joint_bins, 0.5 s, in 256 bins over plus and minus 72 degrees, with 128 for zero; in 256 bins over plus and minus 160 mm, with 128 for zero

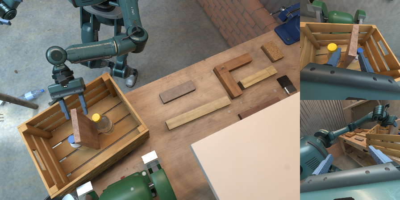R joints 50 34 -10 110 -55 85 -30, 375 -110 316, -18 97 -18, 98 19 0, 110. L joints 92 36 -73 82 -145 94 71, 663 300 249, 67 47 -57, 58 -81 0, 54. Torso joints 365. Camera 745 623 924, -31 -13 -94, -34 94 -1

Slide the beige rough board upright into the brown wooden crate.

128 128 128 128 128 128 128 255 148 128 117 143 146 143 138 238 129
